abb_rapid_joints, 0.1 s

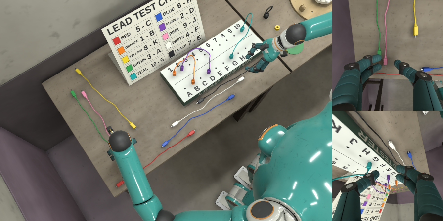R joints 65 105 -65 136 84 -38 -79, 397 -277 139, 37 34 -87, -67 74 0, 36, tips 0 -27 146, 12 26 147, -12 26 147. L joints 58 50 -21 85 57 -103 100, 565 323 104, 13 -2 -99, -29 -96 -2, 27, tips 0 23 146, 12 -22 146, -12 -22 146. Torso joints 456. Base. Camera 266 413 1351, 21 -24 -95, -77 -63 0
T_ROB_R: MoveAbsJ [64.9,105.2,-64.8,135.7,83.8,-38.5,-78.7], vmax, fine, tool0;
T_ROB_R: g_MoveTo 36.2;
T_ROB_R: Set_thumb [0.0,-27.3,145.7];
T_ROB_R: Set_index [11.5,26.1,146.9];
T_ROB_R: Set_middle [-11.5,26.0,146.9];
T_ROB_L: MoveAbsJ [58.4,50.1,-20.7,85.2,57.4,-103.4,100.0], vmax, fine, tool0;
T_ROB_L: g_MoveTo 27.2;
T_ROB_L: Set_thumb [0.0,22.6,145.8];
T_ROB_L: Set_index [11.5,-21.8,146.5];
T_ROB_L: Set_middle [-11.5,-21.6,146.5];
Set_torso [455.6];
Set_base [0.0,0.0,0.0];

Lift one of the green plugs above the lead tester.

T_ROB_R: MoveAbsJ [64.9,105.2,-64.8,135.7,83.9,-38.4,-78.8], vmax, fine, tool0;
T_ROB_R: g_MoveTo 36.5;
T_ROB_R: Set_thumb [0.0,-26.5,145.6];
T_ROB_R: Set_index [11.5,26.2,146.9];
T_ROB_R: Set_middle [-11.5,26.1,146.9];
T_ROB_L: MoveAbsJ [64.4,49.2,-25.6,71.7,56.6,-104.7,94.8], vmax, fine, tool0;
T_ROB_L: g_MoveTo 27.7;
T_ROB_L: Set_thumb [0.0,22.8,145.3];
T_ROB_L: Set_index [11.5,-21.9,146.4];
T_ROB_L: Set_middle [-11.5,-21.7,146.4];
Set_base [0.0,-0.1,0.0];
